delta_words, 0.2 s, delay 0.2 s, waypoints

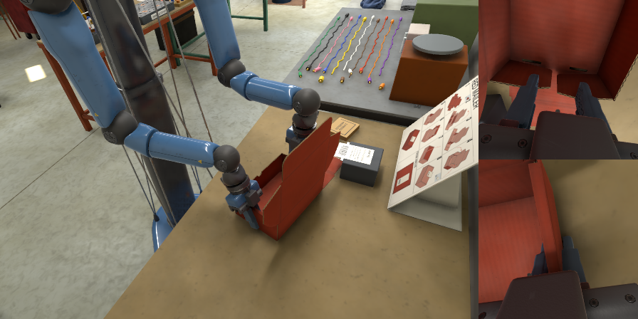R -13 739 536, 31 91 -28, -67 0 -74, 14. L 142 675 719, -2 100 1, -75 -2 66, 50. Base. Camera 763, -6 67 74, 100 9 0

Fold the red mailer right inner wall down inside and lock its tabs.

R down 1 near 1 tipright 1 open 17 L right 5 up 15 away 4 tipaway 0 open 4 B500500500
